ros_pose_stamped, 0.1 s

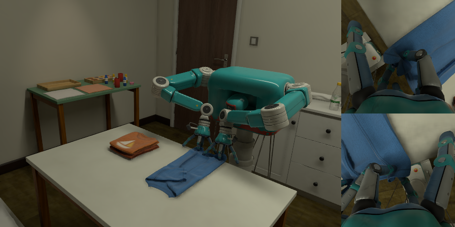R 342 -83 7, 39 12 -91, -87 -28 -40, 3, tips 0 -12 120, 89 0 114, 0 4 118, -87 0 116. L 351 50 8, 39 12 -91, 87 27 41, 4, tips 0 12 120, 84 0 118, 0 -5 117, -85 0 117. Base. Camera 1421 646 655, -71 -62 -33, -66 75 3
right_pose: {position: {x: 0.3424, y: -0.0832, z: 0.0066}, orientation: {x: -0.792, y: 0.574, z: -0.122, w: 0.167}}
right_gripper: {position: 0.0028}
right_thumb: {thumb_x: 0.0000, thumb_y: -0.0117, thumb_z: 0.1198}
right_index: {index_x: 0.0887, index_y: 0.0000, index_z: 0.1143}
right_middle: {middle_x: 0.0000, middle_y: 0.0045, middle_z: 0.1177}
right_ring: {ring_x: -0.0873, ring_y: 0.0000, ring_z: 0.1160}
left_pose: {position: {x: 0.3507, y: 0.0498, z: 0.0076}, orientation: {x: 0.579, y: 0.789, z: 0.167, w: 0.125}}
left_gripper: {position: 0.0037}
left_thumb: {thumb_x: 0.0000, thumb_y: 0.0121, thumb_z: 0.1199}
left_index: {index_x: 0.0836, index_y: 0.0000, index_z: 0.1180}
left_middle: {middle_x: 0.0000, middle_y: -0.0050, middle_z: 0.1167}
left_ring: {ring_x: -0.0854, ring_y: 0.0000, ring_z: 0.1172}
base: {forward: 0.0000, left: 0.0000, turn_left: 0.000}

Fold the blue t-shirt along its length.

right_pose: {position: {x: 0.3441, y: -0.0830, z: 0.0061}, orientation: {x: -0.792, y: 0.574, z: -0.122, w: 0.166}}
right_gripper: {position: 0.0000}
right_thumb: {thumb_x: 0.0000, thumb_y: -0.0053, thumb_z: 0.1160}
right_index: {index_x: 0.0827, index_y: 0.0000, index_z: 0.1183}
right_middle: {middle_x: 0.0000, middle_y: -0.0045, middle_z: 0.1127}
right_ring: {ring_x: -0.0852, ring_y: 0.0000, ring_z: 0.1173}
left_pose: {position: {x: 0.3518, y: 0.0509, z: 0.0058}, orientation: {x: 0.578, y: 0.789, z: 0.166, w: 0.123}}
left_gripper: {position: 0.0000}
left_thumb: {thumb_x: 0.0000, thumb_y: 0.0081, thumb_z: 0.1189}
left_index: {index_x: 0.0792, index_y: 0.0000, index_z: 0.1200}
left_middle: {middle_x: 0.0000, middle_y: -0.0030, middle_z: 0.1167}
left_ring: {ring_x: -0.0834, ring_y: 0.0000, ring_z: 0.1182}
base: {forward: -0.0001, left: 0.0000, turn_left: 0.000}
